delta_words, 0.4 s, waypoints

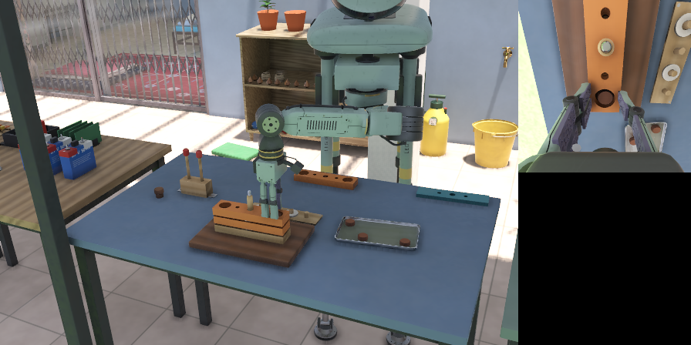R -1 709 1325, 0 100 0, 41 0 91, 43. Base. Camera 826, -2 42 91, 100 6 0

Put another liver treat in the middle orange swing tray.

R up 7 open 3 B500500500
